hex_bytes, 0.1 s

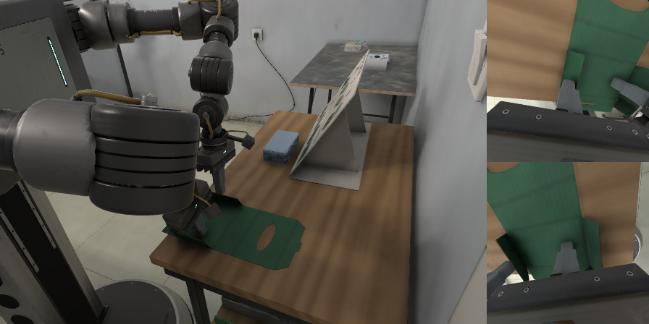R -134 522 537, 11 97 21, -44 24 -87, 0. L -92 491 650, 0 99 -12, -45 -11 -89, 0. Camera 536, -4 54 84, 100 7 0

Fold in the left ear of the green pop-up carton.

800800800800800800FFB7F175E7F383E85080DFF2
